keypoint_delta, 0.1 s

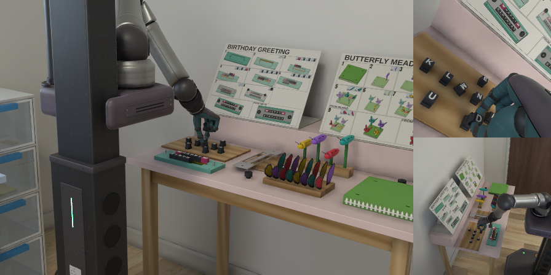R 1 528 1872, 5 100 6, 60 -8 80, 2, tips 15 34 124, 16 58 125, 7 45 63, -10 42 56, -22 42 51. Base. Camera 589, 0 27 96, 100 -2 0

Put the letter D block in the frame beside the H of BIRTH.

R478502432507500510502500503t501511496i501491497m500500500r499500499l501500500 B500500500
